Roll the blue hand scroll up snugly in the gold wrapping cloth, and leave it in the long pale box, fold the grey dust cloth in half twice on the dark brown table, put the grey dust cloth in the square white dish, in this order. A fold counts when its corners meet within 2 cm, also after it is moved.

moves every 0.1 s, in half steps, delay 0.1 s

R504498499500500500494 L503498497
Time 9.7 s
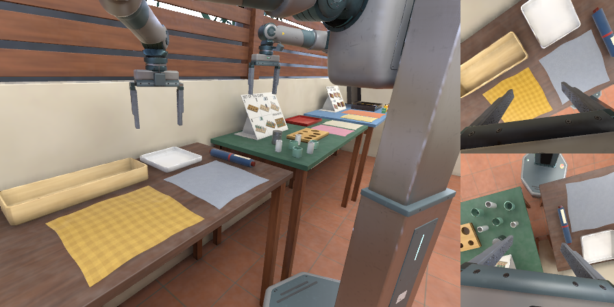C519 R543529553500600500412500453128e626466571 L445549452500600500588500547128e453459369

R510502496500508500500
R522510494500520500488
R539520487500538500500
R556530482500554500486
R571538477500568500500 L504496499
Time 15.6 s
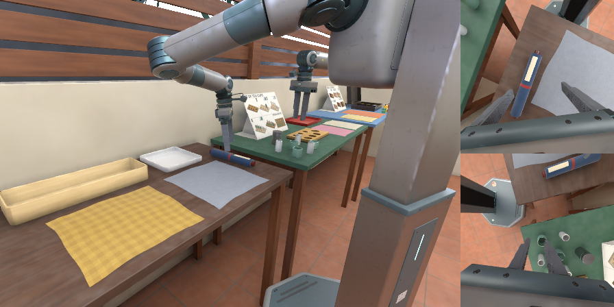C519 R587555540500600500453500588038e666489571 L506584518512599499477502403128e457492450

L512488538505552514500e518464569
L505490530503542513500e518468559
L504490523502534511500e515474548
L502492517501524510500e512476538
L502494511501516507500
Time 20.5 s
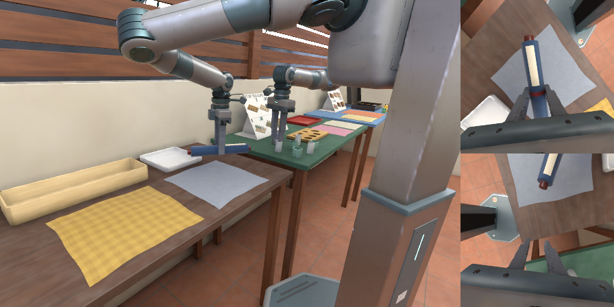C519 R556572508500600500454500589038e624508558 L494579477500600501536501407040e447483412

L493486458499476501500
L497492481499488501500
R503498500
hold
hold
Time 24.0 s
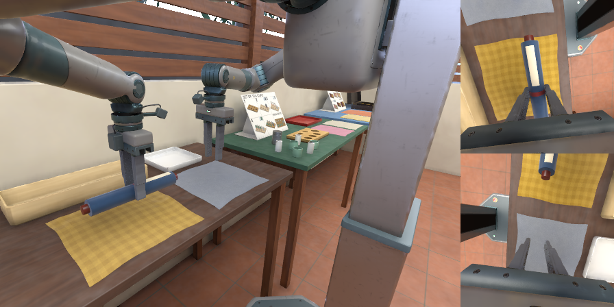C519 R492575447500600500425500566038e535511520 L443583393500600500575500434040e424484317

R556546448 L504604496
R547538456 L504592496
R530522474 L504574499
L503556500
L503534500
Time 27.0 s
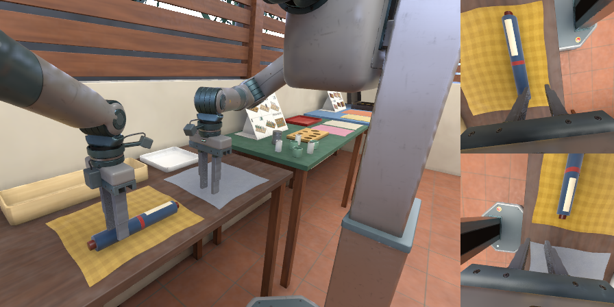C519 R486590415500600501425500566038e523523491 L439593366500600500576500435041e434477296

R458524422499498501500 L487502413
R470516441 L493500434
R481508466 L497500463
L500498482500500500500
R499500496
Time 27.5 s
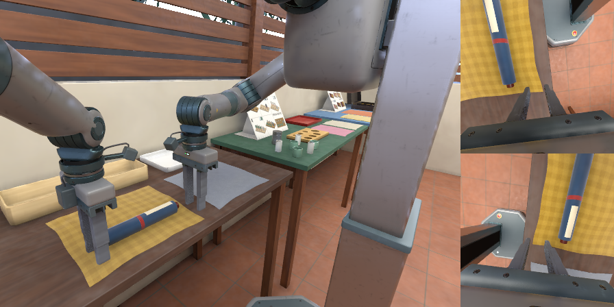C519 R480594403500600500424500565038e518524479 L436594353500600500576500435038e439472289

hold
hold
hold
R501516501501500501500 L503516500501500501500
R500532503503500503503 L503534503503500503503
R501550504504500504500 L503550503504500504500
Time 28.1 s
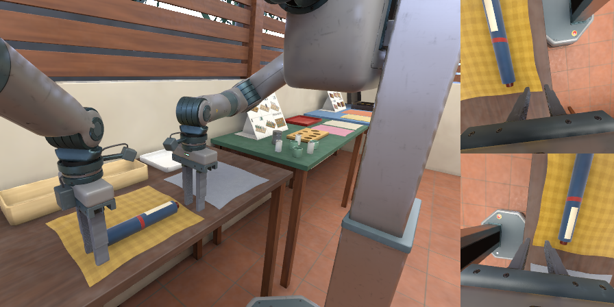C519 R479595403500600500424500565038e518525479 L436595353500600500576500435038e439473289

R500554503 L501554504e483526526
R501552501 L503550503e484526525
R501542501 L501540501
R501526501 L501526501
hold
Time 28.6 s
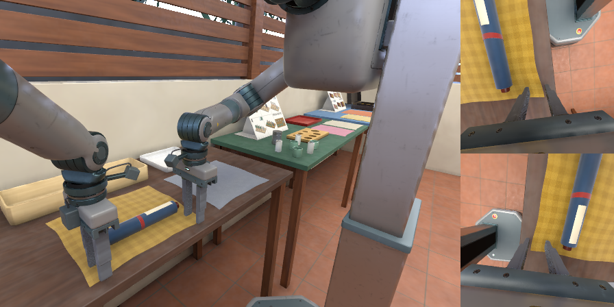C519 R479605404498600502424497565041e520528477 L436605353498600502576503435041e437477293

R503502500
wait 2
R503500500
R501502501 L501500501
R501504501501500501500 L501502501
R501506501 L503506500
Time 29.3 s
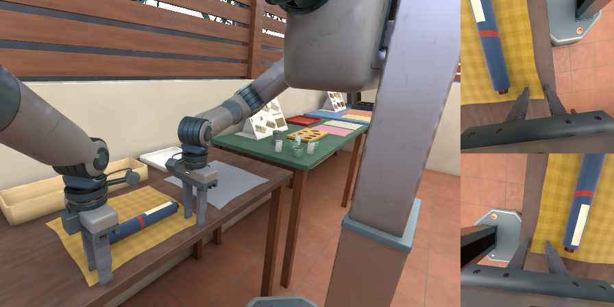C519 R479607404498600502424497565041e521528477 L436607353498600502576503435041e436478293

hold
hold
R501504501 L503504500
L503504500501500501500
hold
hold
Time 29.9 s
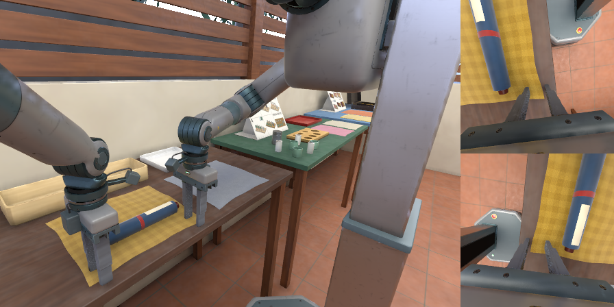C519 R479607404498600502424497565041e520528477 L436607353498600502576503435041e436478294

hold
R500504503 L500504503
R497504505501500501491 L498504504501500501491
R494504508 L495504507
R491504511501500501490 L491504511501500501490
R489504512 L491504511
R491504511500500500492 L489504512500500500492
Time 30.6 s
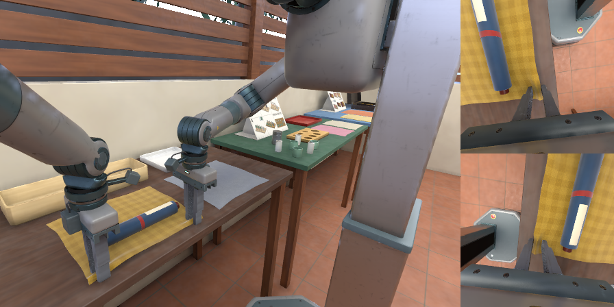C519 R478607405498600502424497565023e520528477 L435607354498600502576503435024e436478294

R491504511 L491504511
R492504509500500500493 L491504508500500500492
R494504511500500500493 L493504507500500500492
R495504510500500500495 L494504505500500500495
R497504508 L496504504
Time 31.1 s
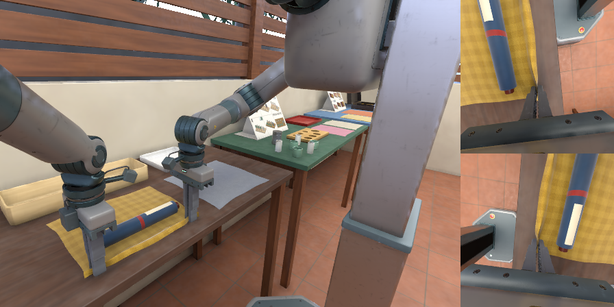C519 R476606406498600502424497565002e520527478 L433607356498600502576503435002e435479295

hold
hold
hold
hold
R516500491495500494500 L516500488495500494500
R531498478488500487500 L531498475488500487500
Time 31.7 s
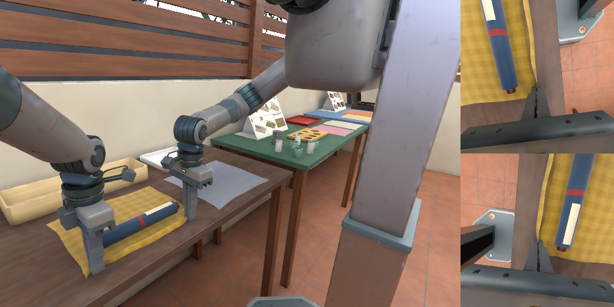C519 R476606407498600501424498565002e520527478 L433607356498600502576503435002e435479296

R549494459481500479500 L549494459481500479500
R558488451479500476500 L560488453479500476500
R551474458481500479500 L552472459481500479500
R531460475 L534458475488500487500
R501448501500500500500 L501446501499500499500
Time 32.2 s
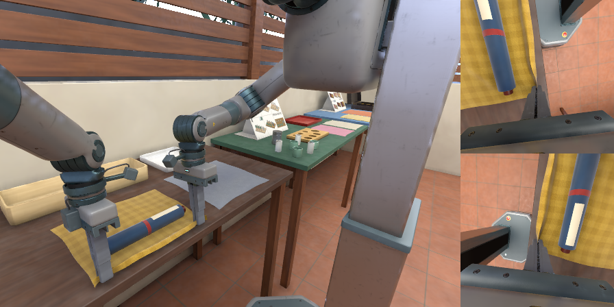C519 R484603399511599490425515564002e522529478 L441603349511599490575485436002e435478295

R473444524509500510500 L476444524509500510500
R455448540516500518500 L454448541516500518500
R446454548520500520500 L445454549519500521500
R442470549516500518500 L444468552516500518500
R440484547512500513500 L446484553512500513500
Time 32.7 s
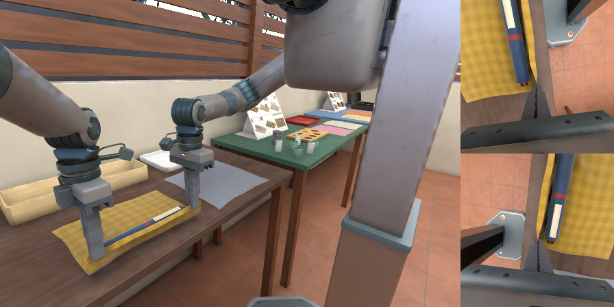C519 R476594406501600499424502565002e517522481 L433594356502600499576498435002e437473291

R446498545 L450498549
R451506541504500504500 L455506545504500504500
R460510536503500503500 L462508539503500503500e477512534
R467510529 L470510529
R481506517 L482506519
